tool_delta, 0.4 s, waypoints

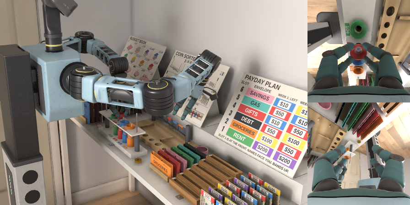R 109 536 1416, -40 90 14, -32 0 -95, 59, tips 19 -38 131, 19 38 131, -19 38 131, -19 -38 131. L -150 643 1673, 0 100 0, 85 0 52, 16, tips 19 15 131, 19 -18 130, -19 -18 131, -19 17 131. Base. Camera 788, 0 34 94, 100 0 0

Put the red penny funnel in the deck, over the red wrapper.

R500500500t500500500i500500500m500500500r500500500 L500499509500500500485t500490496i500515494m500516494r500486495 B500500500
